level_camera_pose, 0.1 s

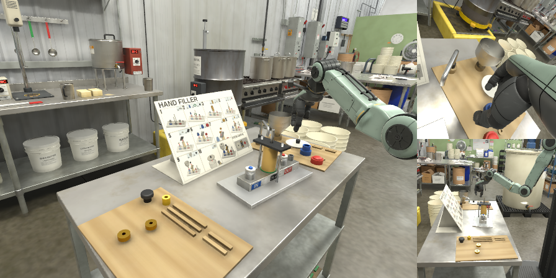R 366 283 932, -11 99 1, 18 1 98, 33, tips 19 20 149, 20 92 150, 7 52 90, -14 48 80. Base. Camera 437, 1 36 93, 100 -3 0
R592571483489599501518501598033t500500500i500500500m500500500r500500500 B500500500

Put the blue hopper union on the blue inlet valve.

R602577488495600500509501600033
